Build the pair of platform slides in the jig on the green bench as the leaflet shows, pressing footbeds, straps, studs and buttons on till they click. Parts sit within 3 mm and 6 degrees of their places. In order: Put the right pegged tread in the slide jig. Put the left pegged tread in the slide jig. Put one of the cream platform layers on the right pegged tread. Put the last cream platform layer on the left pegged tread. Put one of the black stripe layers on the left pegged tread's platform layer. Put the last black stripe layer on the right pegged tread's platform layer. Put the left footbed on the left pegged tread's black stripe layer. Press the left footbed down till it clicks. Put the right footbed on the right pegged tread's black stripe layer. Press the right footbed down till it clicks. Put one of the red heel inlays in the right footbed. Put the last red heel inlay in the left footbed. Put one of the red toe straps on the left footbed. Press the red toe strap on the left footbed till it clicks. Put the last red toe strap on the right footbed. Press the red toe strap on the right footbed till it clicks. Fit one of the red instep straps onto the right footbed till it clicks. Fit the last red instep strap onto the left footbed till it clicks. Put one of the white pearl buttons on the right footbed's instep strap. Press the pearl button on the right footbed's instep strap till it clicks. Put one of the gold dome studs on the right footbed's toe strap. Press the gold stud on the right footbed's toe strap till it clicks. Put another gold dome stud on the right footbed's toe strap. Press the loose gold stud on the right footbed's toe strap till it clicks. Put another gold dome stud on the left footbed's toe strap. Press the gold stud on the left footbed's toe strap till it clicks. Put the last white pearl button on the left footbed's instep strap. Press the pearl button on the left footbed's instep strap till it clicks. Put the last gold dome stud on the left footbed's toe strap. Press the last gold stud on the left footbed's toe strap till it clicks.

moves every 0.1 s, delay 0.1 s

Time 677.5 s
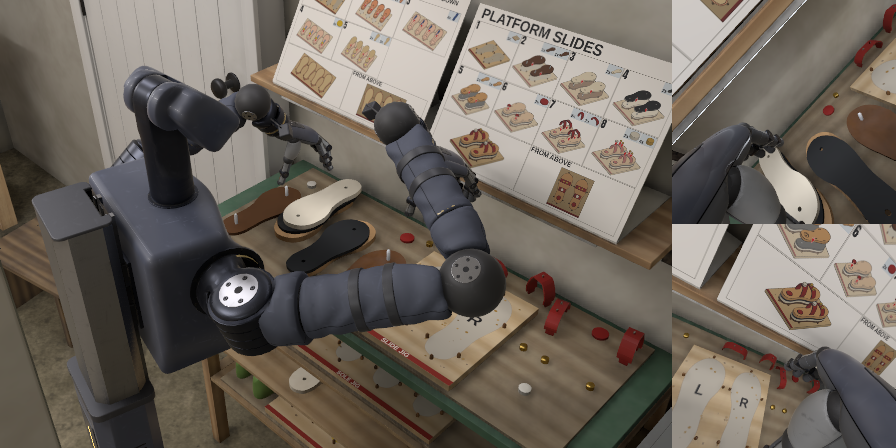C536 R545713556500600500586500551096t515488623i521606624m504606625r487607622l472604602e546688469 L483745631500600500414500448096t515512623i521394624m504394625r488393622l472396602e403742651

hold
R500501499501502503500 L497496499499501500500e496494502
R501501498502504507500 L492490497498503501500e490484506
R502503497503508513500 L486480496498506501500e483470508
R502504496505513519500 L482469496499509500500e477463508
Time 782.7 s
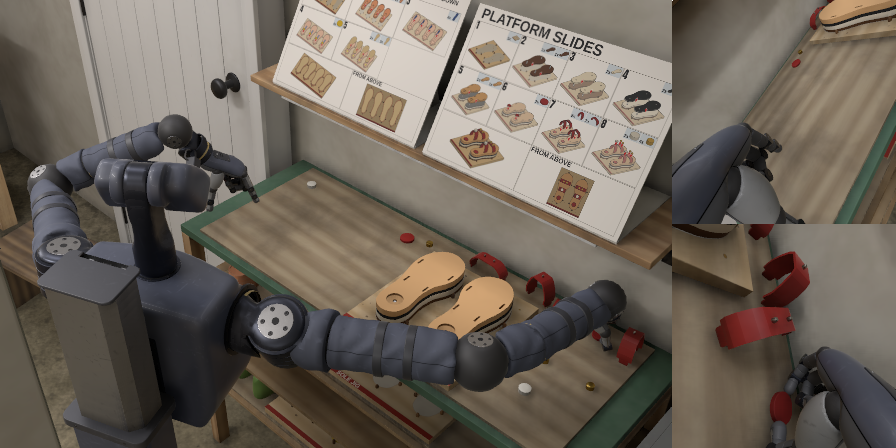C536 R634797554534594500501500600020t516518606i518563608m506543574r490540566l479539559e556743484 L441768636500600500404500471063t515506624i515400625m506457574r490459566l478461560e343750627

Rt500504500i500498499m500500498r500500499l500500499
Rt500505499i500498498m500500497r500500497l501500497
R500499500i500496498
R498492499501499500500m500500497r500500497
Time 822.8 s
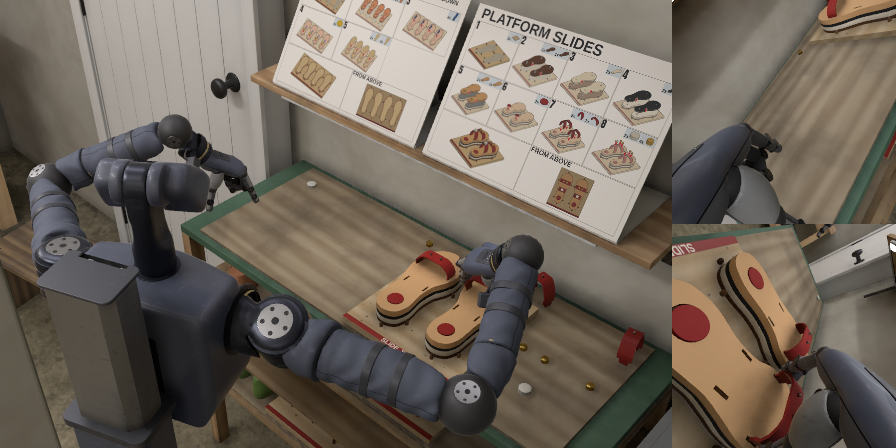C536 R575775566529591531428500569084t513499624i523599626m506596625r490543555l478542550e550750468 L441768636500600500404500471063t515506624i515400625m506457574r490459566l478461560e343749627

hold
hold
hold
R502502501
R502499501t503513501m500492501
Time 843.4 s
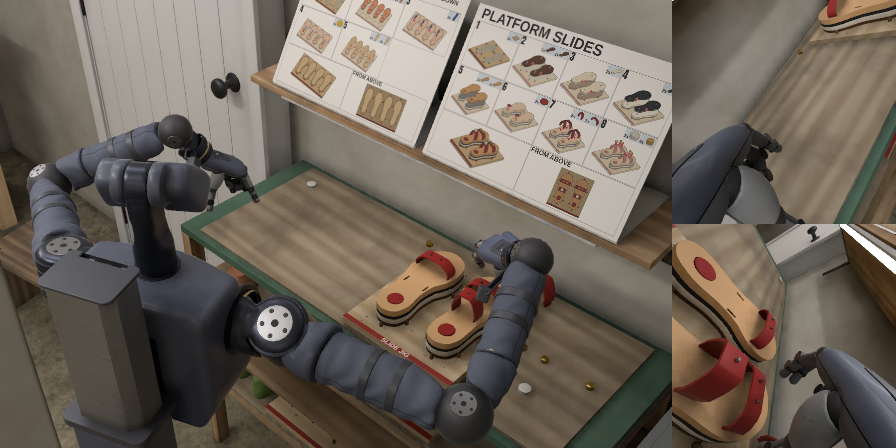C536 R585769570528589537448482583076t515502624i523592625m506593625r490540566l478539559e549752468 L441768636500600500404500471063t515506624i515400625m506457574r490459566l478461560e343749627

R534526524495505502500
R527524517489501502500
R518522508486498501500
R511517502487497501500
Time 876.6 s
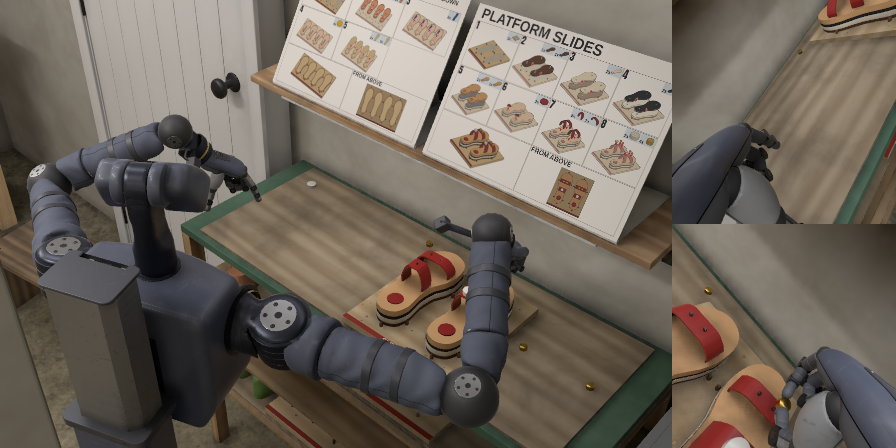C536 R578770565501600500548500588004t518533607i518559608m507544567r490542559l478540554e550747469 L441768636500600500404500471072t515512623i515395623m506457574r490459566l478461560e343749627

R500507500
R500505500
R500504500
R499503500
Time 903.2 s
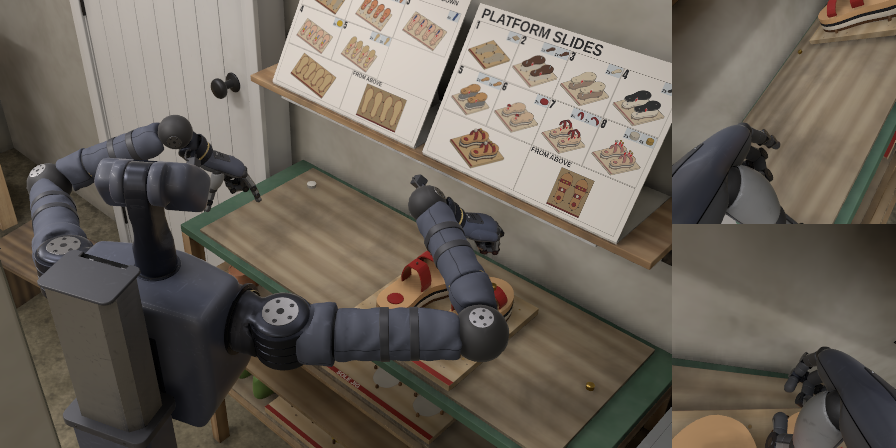C536 R572772596517598512595480526014t517527607i518567608m506544574r490540566l478539560e559741508 L441768636500600500404500471072t515512623i515395623m506457574r490459566l478461560e343749627

R470517547497501504500
R468518545495501507500
R470518542494502509500
R478516539494501509500
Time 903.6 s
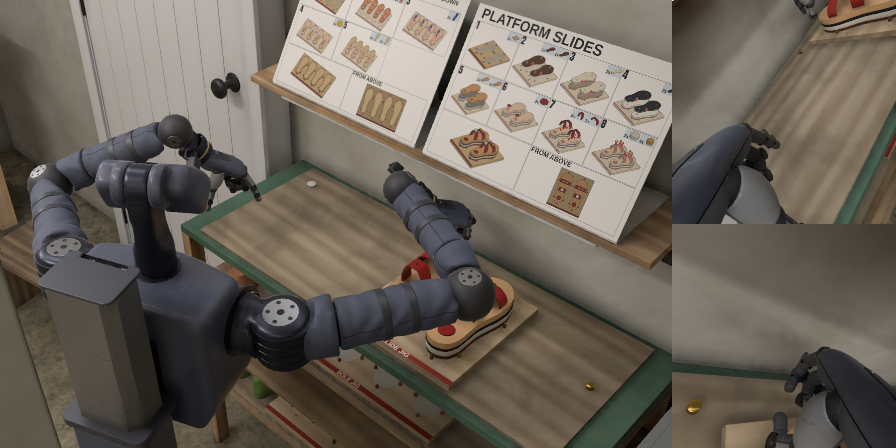C536 R560780616510599506596489524014t517527607i518567608m506544574r490540566l478539560e555742532 L441768636500600500404500471072t515512623i515395623m506457574r490459566l478461560e343749627

R488514534495499508500
R495513523497499505500
R498514512
R500509504500500501500
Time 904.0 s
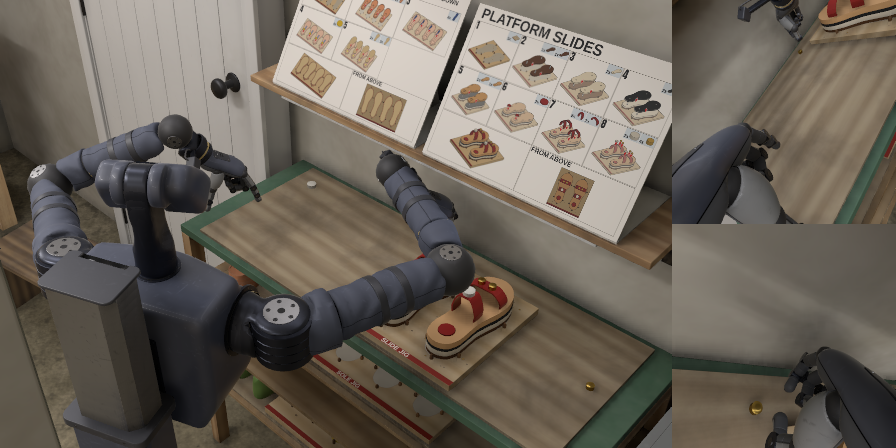C536 R554787628500600500597500525014t517527607i518567608m506544574r490540566l478539560e550744544 L441768636500600500404500471072t515512623i515395623m506457574r490459566l478461560e343749627

hold
hold
hold
hold
hold
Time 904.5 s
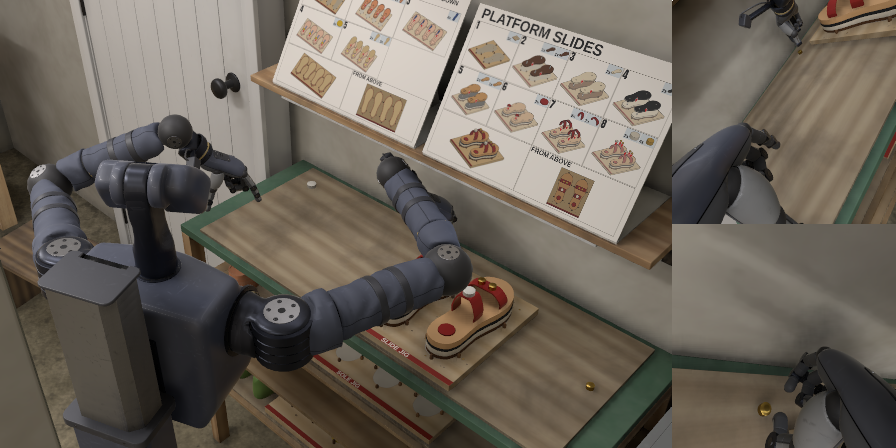C536 R554788628500600500597500525014t517527607i518567608m506544574r490540566l478539560e550744544 L441768636500600500404500471072t515512623i515395623m506457574r490459566l478461560e343749627

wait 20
R499501501
R498503502
R498506503
R499509502e499500502
R499512501
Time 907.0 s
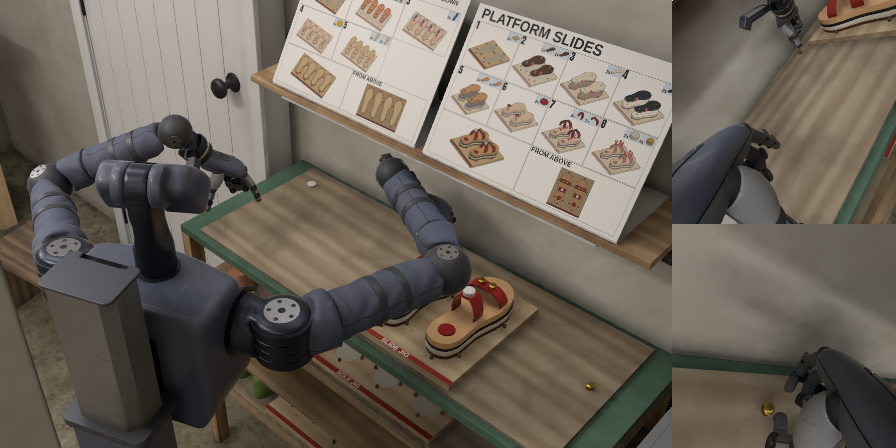C536 R554790629500600500597501525014t517527607i518567608m506544574r490540566l478539560e550745545 L441768636500600500404500471072t515512623i515395623m506457574r490459566l478461560e343749627

R500513500
R500513500
R500511500t500505500i500496500
R500508500i500495500
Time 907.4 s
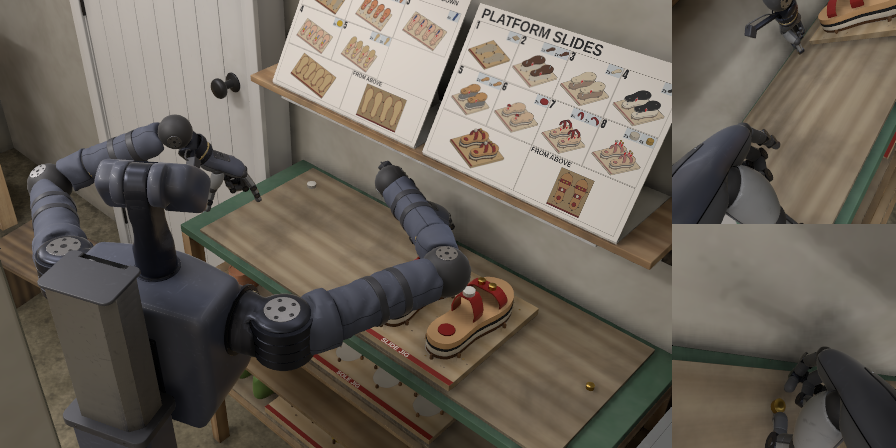C536 R554796630499600500597501525014t517527607i518567608m506544574r490540566l478539560e550747545 L441768636500600500404500471072t515512623i515395623m506457574r490459566l478461560e343749627

R500505500i500495500
Ri500495500
Ri501495500
Rt500501500i501495500
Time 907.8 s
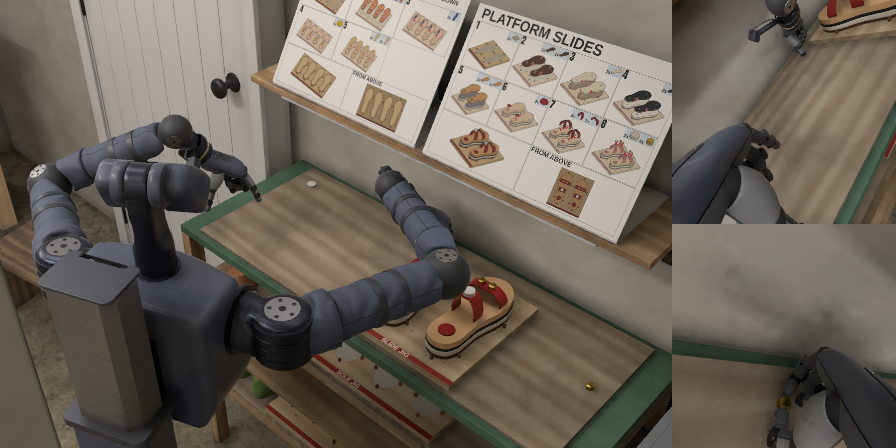C536 R554797630500600500597500525006t517532607i518561608m506544574r490540566l478539560e550747545 L441768636500600500404500471072t515512623i515395623m506457574r490459566l478461560e343749627

Rt500503500i501495500
Rt500500499i500499499
Rt500502498i500497498m500500498r500501498l501500499
Ri500497497m500500497r500500497l501500497
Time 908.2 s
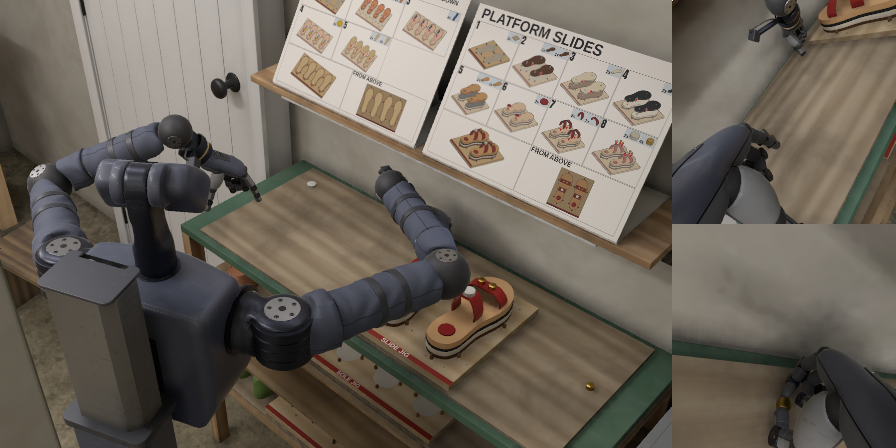C536 R554797630500600500597500525004t517532607i519559608m506544574r490540566l478539560e550747545 L441768636500600500404500471072t515512623i515395623m506457574r490459566l478461560e343749627

Rt501504498i501496498
Rm500500497r500500497
Rm500500497r500500497l501500498
Rm500500497l501501498
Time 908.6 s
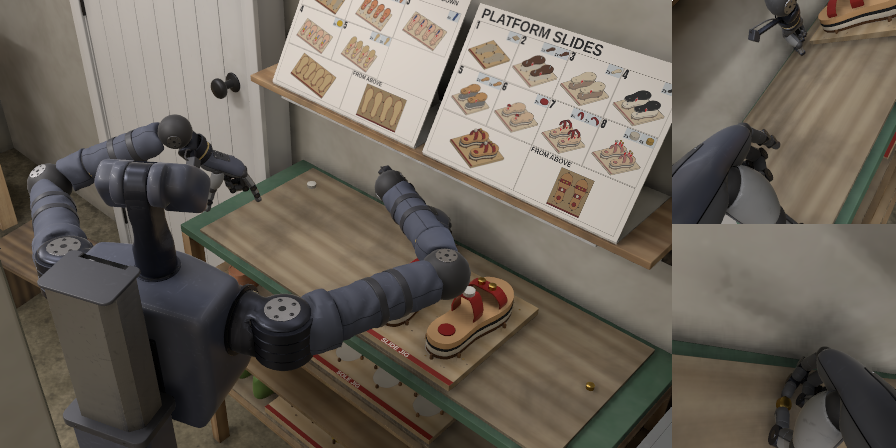C536 R554797630500600500597500525003t518533606i519559608m506544570r490540562l479539557e550747545 L441768636500600500404500471072t515512623i515395623m506457574r490459566l478461560e343749627

Rm500500497r500500497l500501498
hold
Rm501500497r500501498l500500498
hold
hold
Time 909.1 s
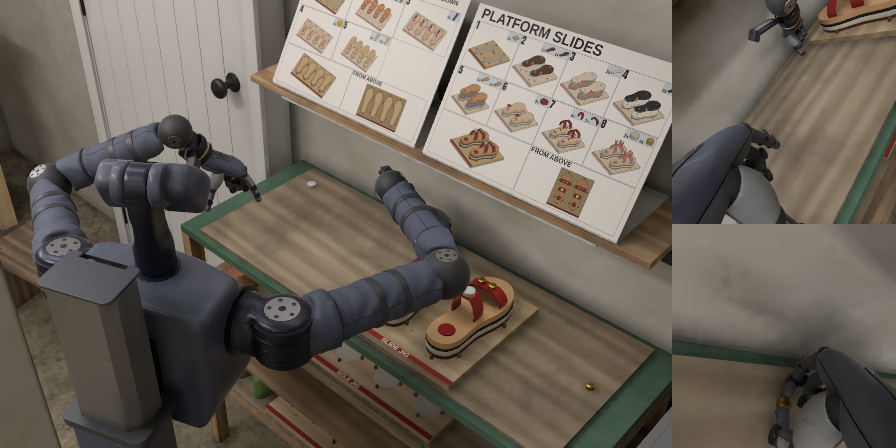C536 R554797630500600500597500525003t518533606i519559608m507544565r490541559l479540553e550747545 L441768636500600500404500471072t515512623i515395623m506457574r490459566l478461560e343749627

Ri500495498m500501499r499501499l500501499
hold
hold
hold
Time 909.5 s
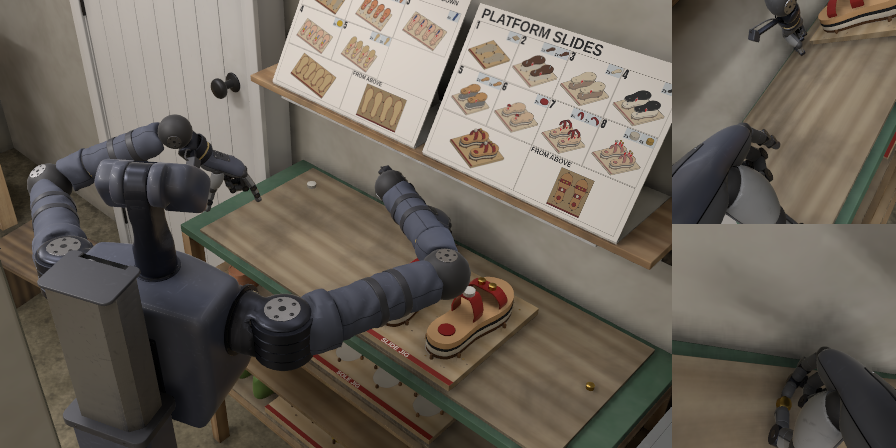C536 R554797630500600500597500525004t518533606i518559608m507545564r490541558l478541552e550747545 L441768636500600500404500471072t515512623i515395623m506457574r490459566l478461560e343749627

hold
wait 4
R499493497501498499500
R497484493501495499500
R495478485501490499500
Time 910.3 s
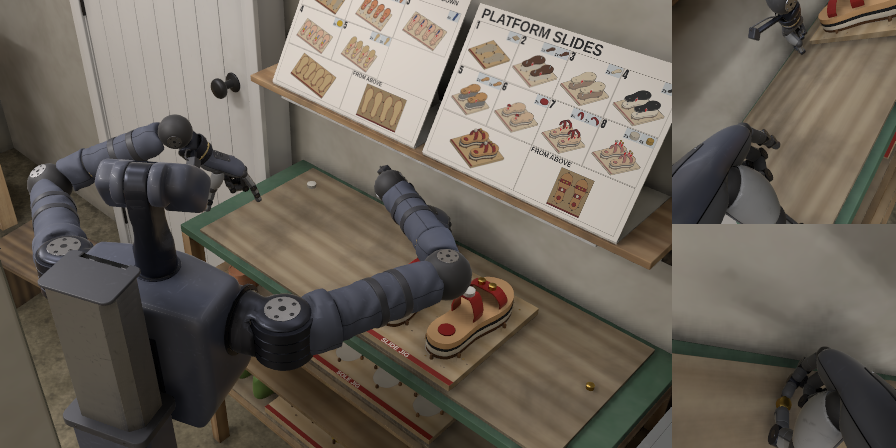C536 R553794628501600501596499528004t518533606i518559608m507545564r490541558l478541552e551746543 L441768636500600500404500471072t515512623i515395623m506457574r490459566l478461560e343749627

R492476476500484498500
R491473470500478498500
R492470468501474498500e514488453
R493469466501472499500
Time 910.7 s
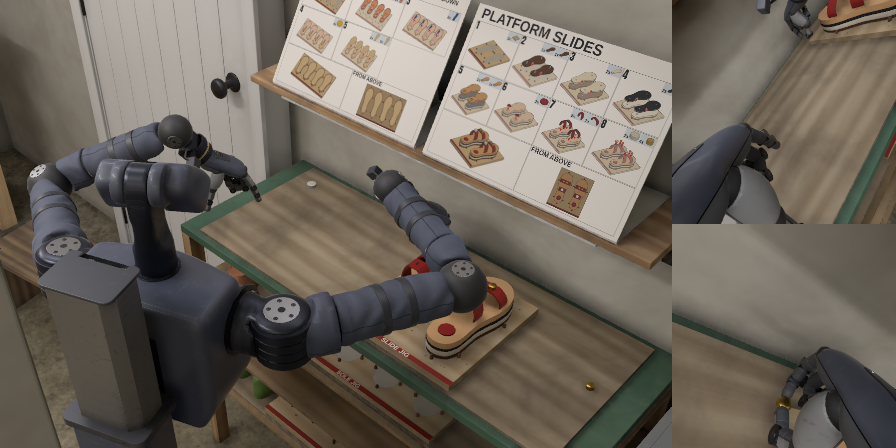C536 R550783617504600502583496556004t518533606i518559608m507545564r490541558l478541552e557742526 L441768636500600500404500471072t515512623i515395623m506457574r490459566l478461560e343749627

R494470465500471499500
R497473464500470500500
R500477464500471500500
R503482468499473501500
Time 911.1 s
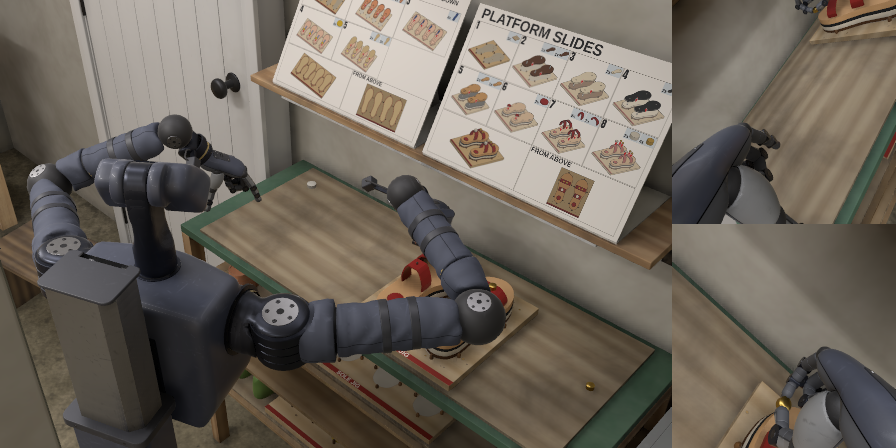C536 R548771601504600504552494586004t518533606i518559608m507545564r490541558l478541552e559741503 L441768636500600500404500471072t515512623i515395623m506457574r490459566l478461560e343749627

R505487474497476502500
R506492483496482503500
R505495490497488502500
R503498495498494501500
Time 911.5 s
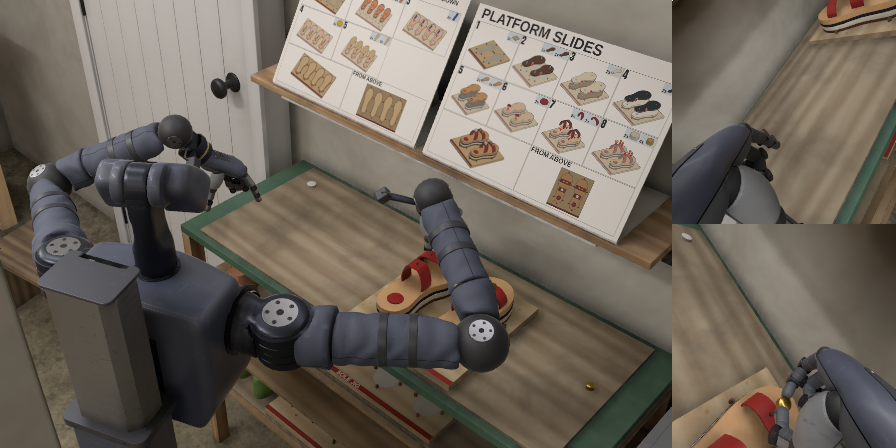C536 R550767593500600501526499597004t518533606i518559608m507545564r490541558l478541552e558742493 L441768636500600500404500471072t515512623i515395623m506457574r490459566l478461560e343749627

hold
hold
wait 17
Rt499503498r500501499
hold
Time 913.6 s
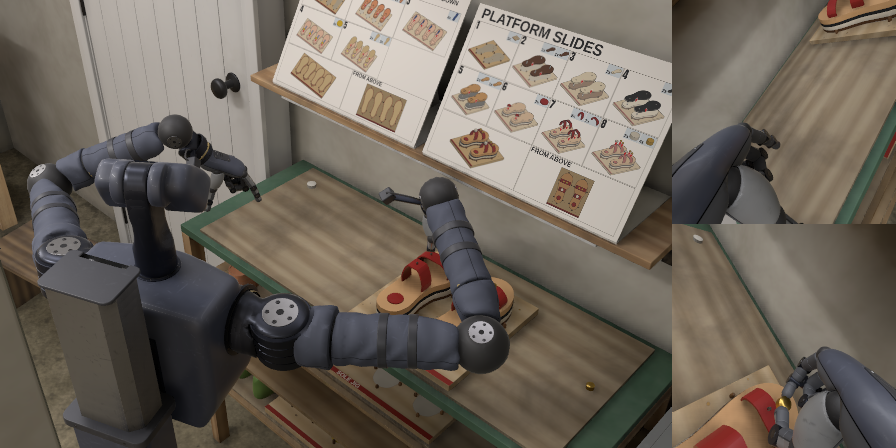C536 R550767592500600500524500597004t518533606i518559608m507545564r490541558l478541552e558742493 L441768636500600500404500471072t515512623i515395623m506457574r490459566l478461560e343749627

hold
hold
hold
hold
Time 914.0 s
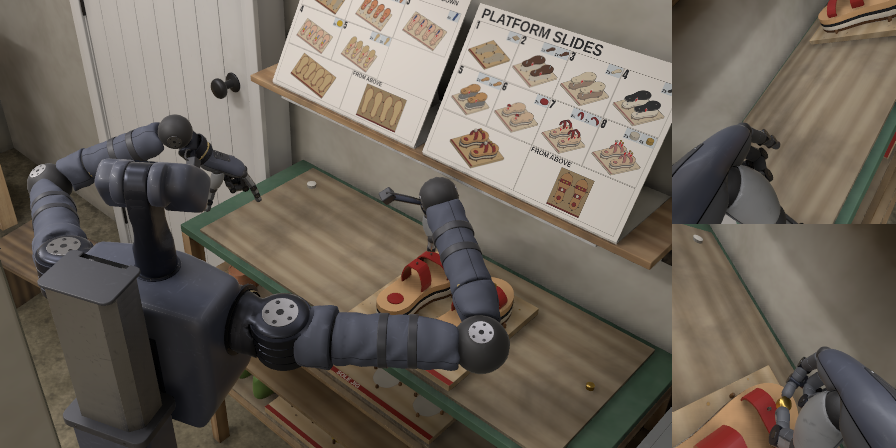C536 R550767592500600500524500597004t517533606i518559608m507545564r490542557l478541552e558742493 L441768636500600500404500471072t515512623i515395623m506457574r490459566l478461560e343749627

R499505500
R498511500500501500500
R499512500
R500510500
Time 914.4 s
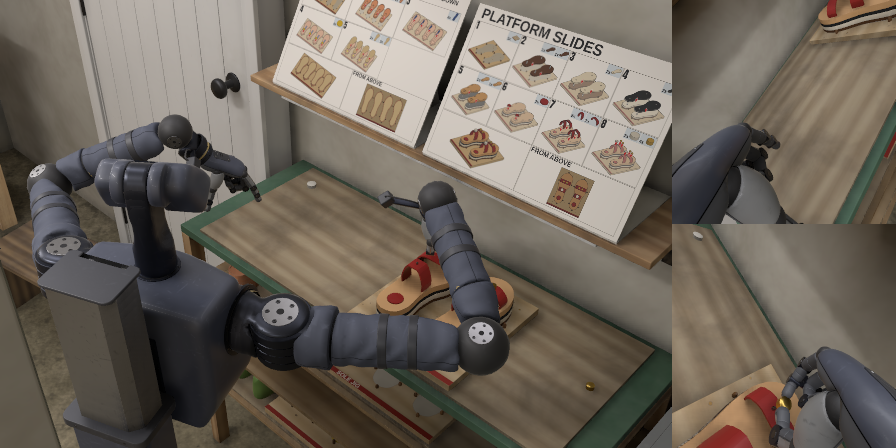C536 R550771592500600500525500597004t517533606i518559608m507545564r490542557l478541552e558743492 L441768636500600500404500471072t515512623i515395623m506457574r490459566l478461560e343749627

R500507500
R500505499
R500504499
R500503500
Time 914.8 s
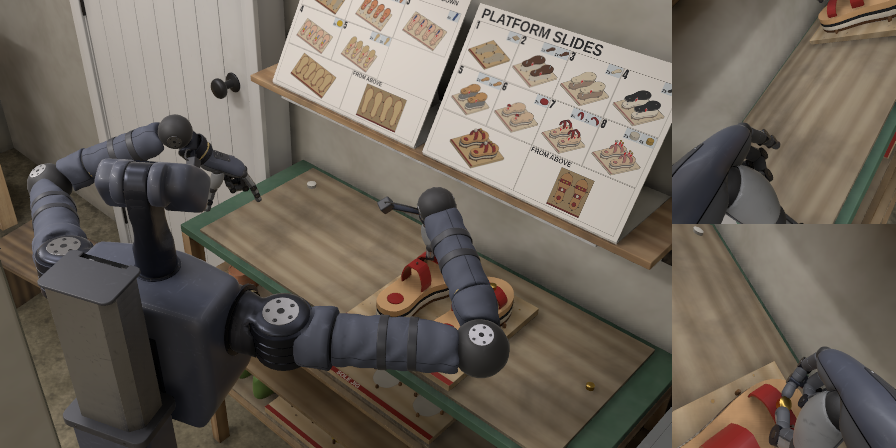C536 R550773592500600500525500597004t517533606i518559608m507545564r490542557l478541552e558743492 L441768636500600500404500471072t515512623i515395623m506457574r490459566l478461560e343749627

R500502500
R500502500
hold
hold
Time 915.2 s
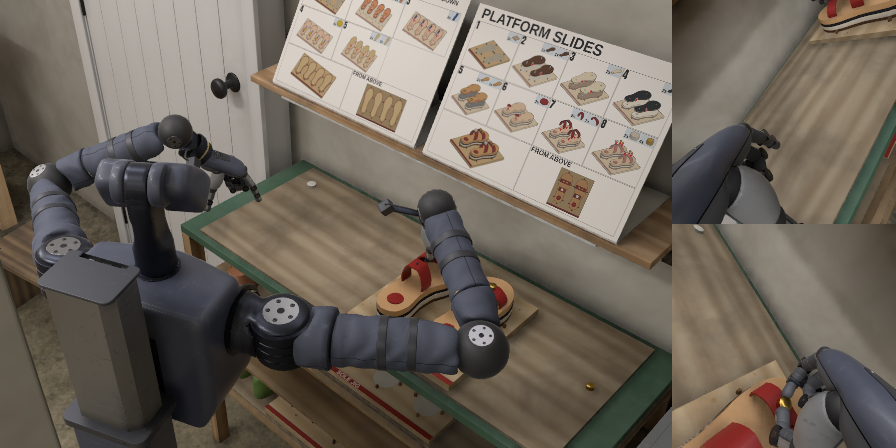C536 R550774592500600500525500597004t517533606i518559608m507545564r490542557l478541552e558743491 L441768636500600500404500471072t515512623i515395623m506457574r490459566l478461560e343749627

hold
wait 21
Rt500501499i500497498
R500499500t500501500i500499500
Rt500499500i500501500
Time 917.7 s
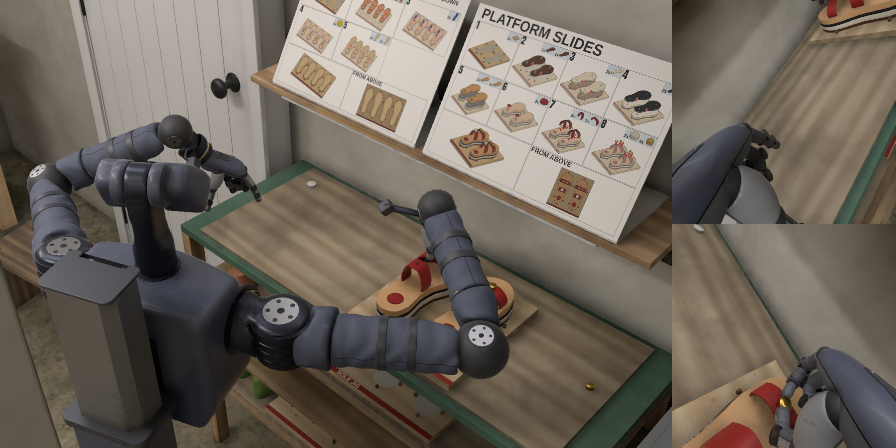C536 R550774592500600500525500597004t517533606i518559608m507545564r490542557l478541552e558743491 L441768636500600500404500471072t515512623i515395623m506457574r490459566l478461560e343749627

R500498500t500497500i500503500
R500496500
R500495501t500499500i499503500m500500502r500499502l500500501
R501496506m500499505r500499504l500499504
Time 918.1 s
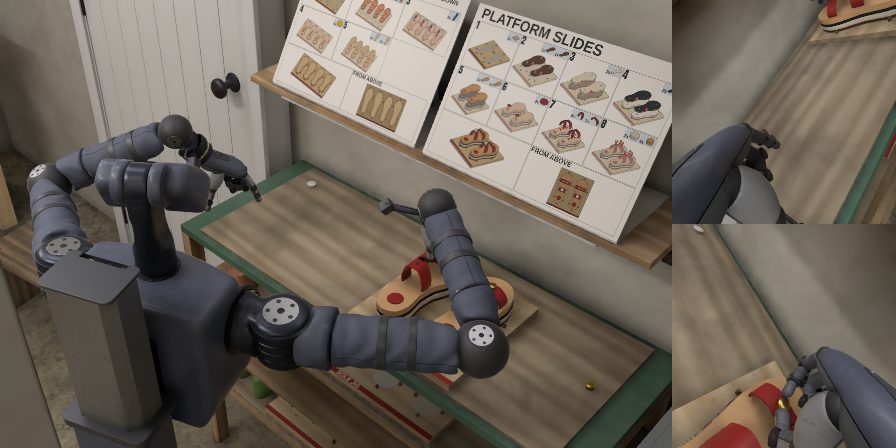C536 R550773592500600500525500597008t517530606i518561608m507545565r490542557l478541552e558743492 L441768636500600500404500471072t515512623i515395623m506457574r490459566l478461560e343749627

R502498510i500501500m500499507
R501500509m500499507l500499502
R501502506r500500502l500500502
R501504502r500500502
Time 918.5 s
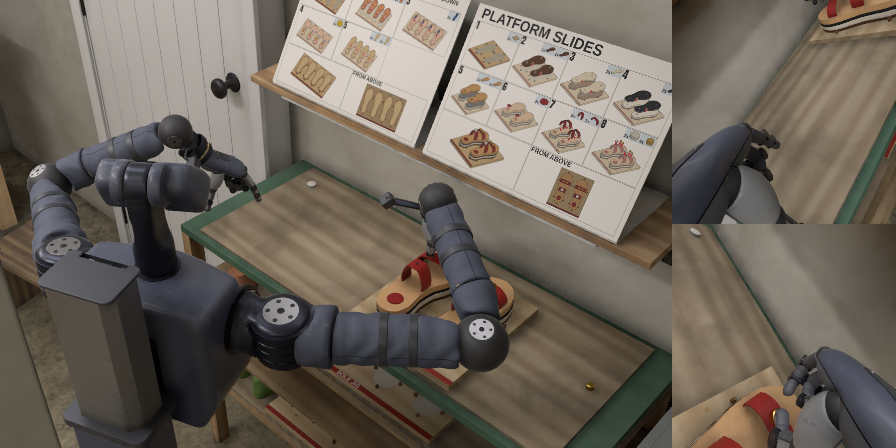C536 R550772596500600500525500597007t517531606i518563608m507543572r490541561l478540556e558743496 L441768636500600500404500471072t515512623i515395623m506457574r490459566l478461560e343749627

R500506500m499500501
R500508500r500500502l501500502
R500511500r500500502
R500515500t501499501r500500502
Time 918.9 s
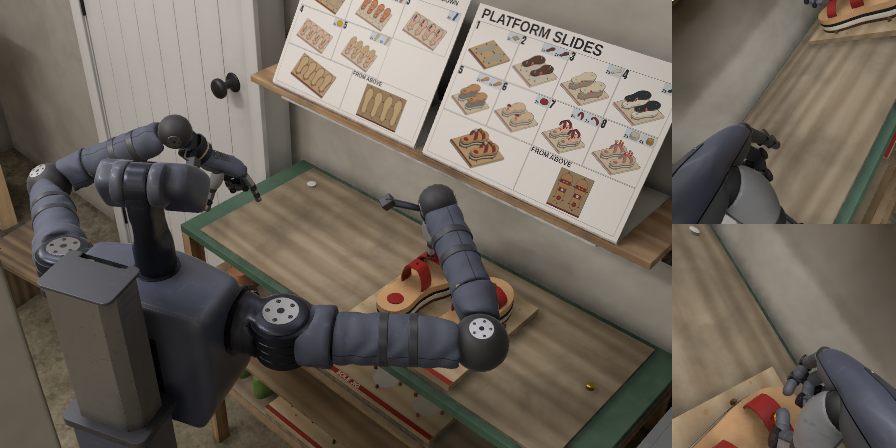C536 R551774596500600500525500597006t517532605i518563608m506543574r490541564l478540558e558743495 L441768636500600500404500471072t515512623i515395623m506457574r490459566l478461560e343749627

R501517501
R501517501t502498503r500499501l500499501
R501515502
R501509502t502497506r500499501
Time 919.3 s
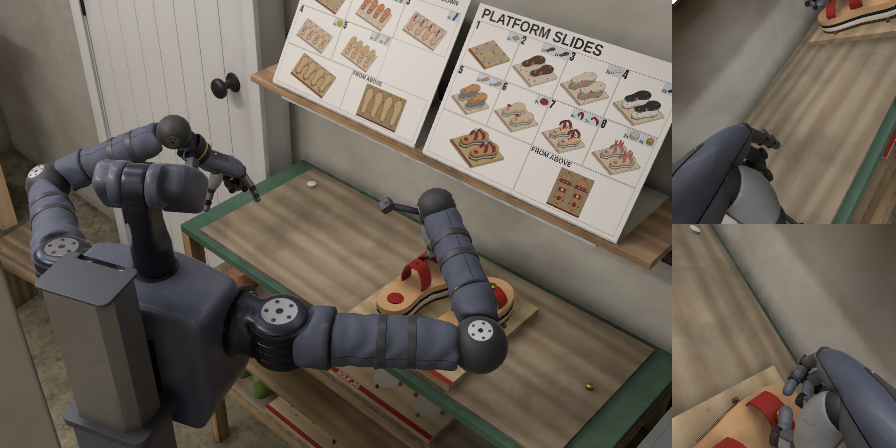C536 R550775595501600501525499597004t516534601i518563608m506543574r490541565l478539559e558744495 L440768636500600500404500471072t515512623i515395623m506457574r490459566l478461560e343749627

R501503503t502496507
R501498503t503495507
R500495501t502495506e499494500
R500495500t502496505e500495499
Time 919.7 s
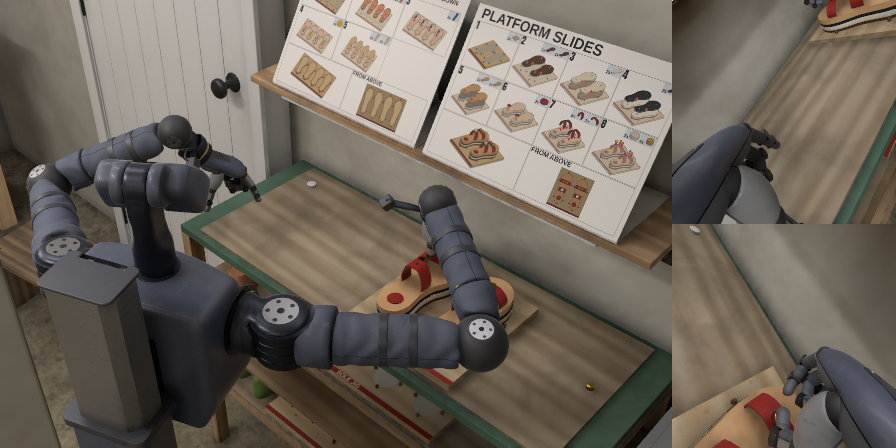C536 R551773596500600499525501597007t518531607i518563608m506543574r490540566l478539560e558742496 L441768636500600500404500471072t515512623i515395623m506457574r490459566l478461560e343749627

Rt501497503
Rt500501499
Rt499502497
Rt499503497
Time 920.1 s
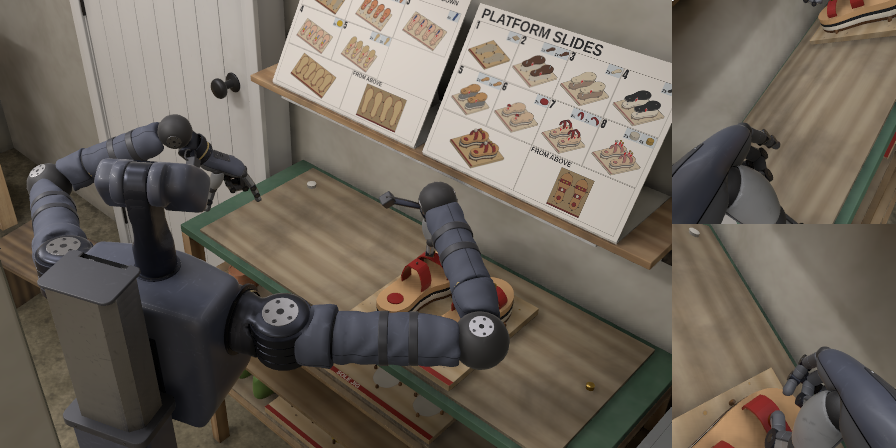C536 R551772596500600500525500597009t518530608i518563608m506543574r490540566l478539560e558742496 L441768636500600500404500471072t515512623i515395623m506457574r490459566l478461560e343749627

Rt499502498
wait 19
R499500501
R495499504502501500500
R489498508504502501500
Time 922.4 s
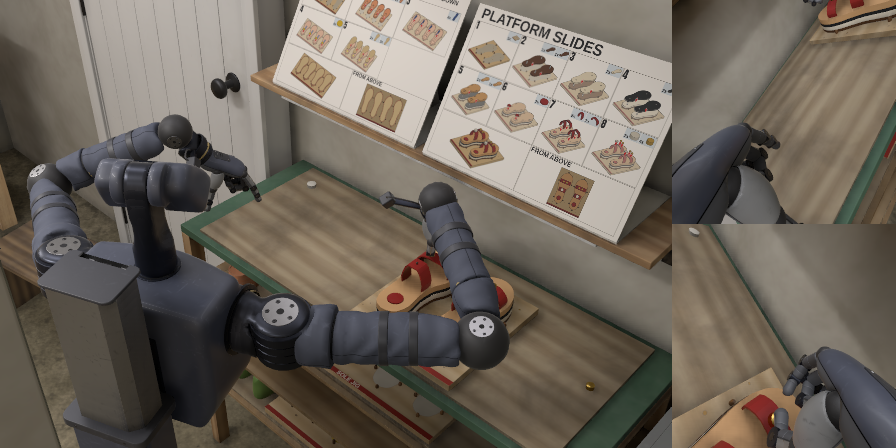C536 R550772597500600500525500597007t518531607i518563608m506543574r490540566l478539560e558742496 L441768636500600500404500471072t515512623i515395623m506457574r490459566l478461560e343749627

R482498515505503501500
R476500522506504502500t499496499i499504499
R471503533507504503500t499491501i499508499
R467505543506504503500
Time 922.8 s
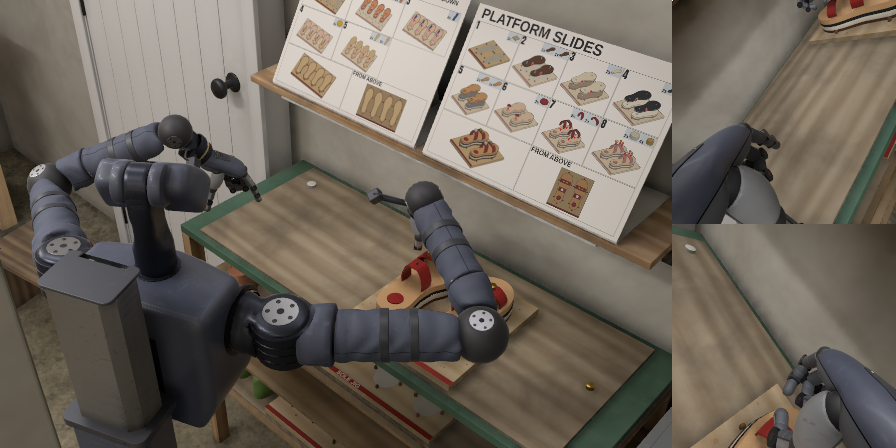C536 R542772605498600508530493595010t517530606i518565608m506543574r490540566l478539560e559742504 L441768636500600500404500471072t515512623i515395623m506457574r490459566l478461560e343749627

R467507548503504504500t499495500e497498552
R468508550502504505500e493496554
R469507548502504505500t500500499
R470507545502504504500
